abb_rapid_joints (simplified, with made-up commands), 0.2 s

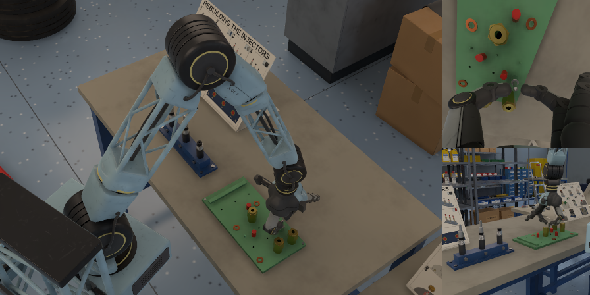R joints 28 28 -6 129 13 21 -41, 489 -274 50, 6 0 -100, 99 -8 6, 16, tips 0 -21 157, 30 122 159, 0 19 160, -30 125 157. Torso joints 523. Camera -392 -682 1434, 54 39 -74, 58 -81 0
MoveAbsJ [28.3,28.3,-6.1,128.8,13.5,20.6,-41.3], v10, fine, tool0;
g_MoveTo 16.5;
Set_thumb [0.0,-21.3,157.4];
Set_index [30.3,122.4,159.1];
Set_middle [0.0,18.5,159.9];
Set_ring [-30.3,124.6,156.9];
Set_torso [523.3];

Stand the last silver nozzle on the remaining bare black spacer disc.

MoveAbsJ [28.7,29.0,-5.6,128.9,13.7,19.6,-41.6], v40, fine, tool0;
g_MoveTo 16.6;
Set_thumb [0.0,-21.6,157.5];
Set_index [30.3,125.2,156.3];
Set_middle [0.0,18.6,159.8];
Set_ring [-30.3,124.3,157.9];
